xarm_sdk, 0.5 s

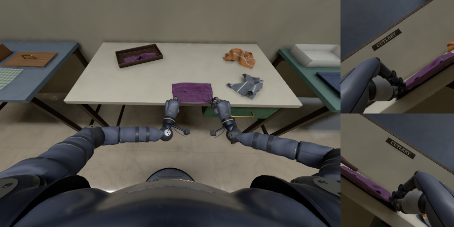R 544 -250 863, 84 20 -51, 49 12 86, 0, tips 15 45 124, 24 49 125, 7 53 127, -10 43 56, -22 42 51. L 550 -45 864, 84 -21 -50, -49 12 -87, 0, tips 13 -43 125, 25 -49 125, 6 -51 127, -10 -42 56, -22 -42 51. Base. Head 0 57. Camera 119 0 1402, 54 0 -84, 0 -100 0
right.set_servo_cartesian([544.4, -250.5, 863.0, 120.4, 0.0, 103.6])
right.set_gripper_position(0)
right.move_thumb(14.7, 44.9, 124.3)
right.move_index(24.4, 48.8, 125.3)
right.move_middle(6.5, 52.6, 126.6)
right.move_ring(-9.8, 42.8, 55.7)
right.move_little(-22.2, 42.1, 50.9)
left.set_servo_cartesian([550.5, -45.4, 863.7, -120.1, -0.2, -103.9])
left.set_gripper_position(0)
left.move_thumb(13.4, -43.1, 124.6)
left.move_index(25.0, -49.2, 125.4)
left.move_middle(6.5, -50.5, 126.9)
left.move_ring(-9.9, -41.9, 56.2)
left.move_little(-21.9, -41.5, 51.0)
base.move(0.0, 0.0, 0.0)
head.move(0.0, 57.3)

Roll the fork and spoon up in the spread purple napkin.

right.set_servo_cartesian([561.0, -251.3, 888.0, 136.4, 0.0, 104.1])
right.move_thumb(18.1, 72.7, 110.8)
right.move_index(19.0, 34.3, 118.7)
right.move_middle(4.6, 36.4, 117.0)
right.move_ring(-9.9, 42.8, 55.7)
right.move_little(-21.8, 42.1, 50.9)
left.set_servo_cartesian([565.9, -45.6, 888.8, -136.2, 0.1, -104.5])
left.move_thumb(18.9, -72.7, 110.2)
left.move_index(19.2, -34.9, 118.6)
left.move_middle(4.9, -33.7, 116.4)
left.move_ring(-10.0, -42.8, 55.7)
left.move_little(-21.5, -41.5, 51.0)
base.move(-0.1, 0.0, 0.0)
